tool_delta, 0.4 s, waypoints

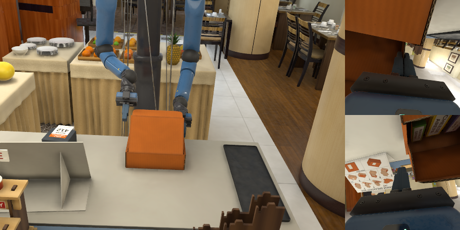R -172 687 1352, 1 58 -82, 100 0 1, 0. L 92 740 1332, 4 22 -97, 100 2 5, 7. Base. Camera 1643, 3 44 90, 100 -6 0

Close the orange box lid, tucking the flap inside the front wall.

R452520527495550485500 L501500502500500500493 B500500500
